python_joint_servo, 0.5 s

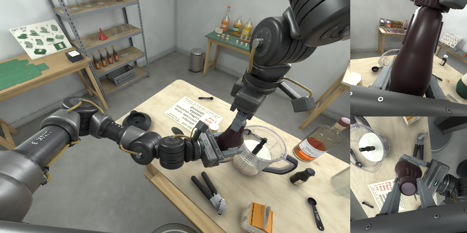R joints 131 23 -105 127 -68 30 141, 399 -143 380, 0 1 -100, -81 59 1, 32. L joints 69 15 -109 122 21 -37 -121, 405 -159 267, 33 -93 -17, -94 -33 -1, 52. Torso joints 920. Base. Head 5 49. Camera 129 6 694, 66 6 -75, 9 -100 0
right.servo_j([2.280, 0.407, -1.831, 2.220, -1.178, 0.531, 2.468])
right.gripper.move(0.032)
left.servo_j([1.201, 0.258, -1.906, 2.121, 0.370, -0.642, -2.114])
left.gripper.move(0.052)
torso.move(0.920)
base.move(0.000, 0.000, 0.000)
head.move(0.086, 0.849)

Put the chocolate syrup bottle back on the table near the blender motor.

right.servo_j([2.280, 0.404, -1.832, 2.221, -1.182, 0.528, 2.503])
right.gripper.move(0.025)
left.servo_j([1.180, 0.250, -1.898, 2.131, 0.398, -0.689, -2.148])
left.gripper.move(0.086)
